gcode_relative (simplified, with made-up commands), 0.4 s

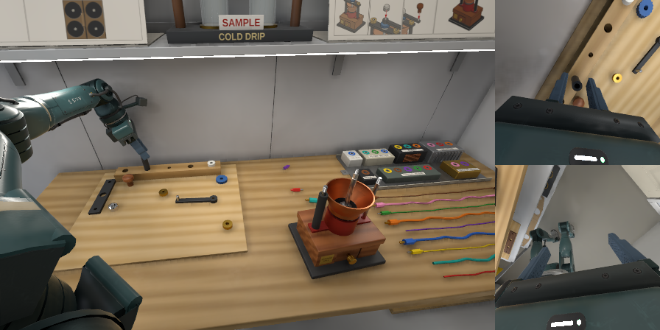R 290 -299 1080, 0 0 -100, 0 -100 0, 110. L 433 676 861, 29 -16 -94, -47 -88 0, 36. Base. Head 35 35. Camera 102 50 1258, 67 46 -58, 57 -82 0

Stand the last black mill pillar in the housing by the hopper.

T2 G91 G1 X0.0 Y0.0 Z0.0 A0.0 B0.0 C0.0 S0.0
